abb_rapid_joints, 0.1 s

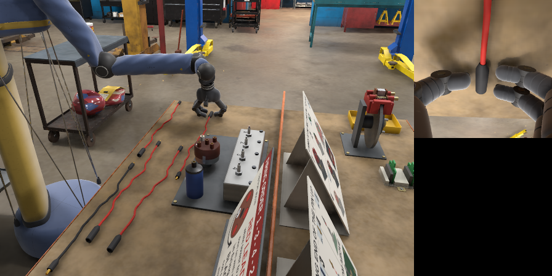R joints 26 -2 29 75 62 -98 129, 786 -444 8, 21 29 -93, -80 61 1, 32, tips 0 -28 158, 15 26 158, -15 26 160. Torso joints 945. Base. Camera 172 -1796 686, 35 80 -48, 91 -41 -1
MoveAbsJ [25.9,-1.9,29.4,74.9,62.0,-97.7,129.1], vmax, fine, tool0;
g_MoveTo 31.8;
Set_thumb [0.0,-28.3,158.4];
Set_index [15.2,25.8,158.5];
Set_middle [-15.2,26.2,159.8];
Set_torso [944.7];
Set_base [0.0,0.0,0.0];

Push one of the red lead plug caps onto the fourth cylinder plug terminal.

MoveAbsJ [25.9,-2.1,29.9,74.8,61.9,-97.2,128.8], vmax, fine, tool0;
g_MoveTo 26.6;
Set_thumb [0.0,-23.3,158.4];
Set_index [15.2,22.8,159.5];
Set_middle [-15.2,21.2,159.9];
Set_base [0.0,0.1,0.0];
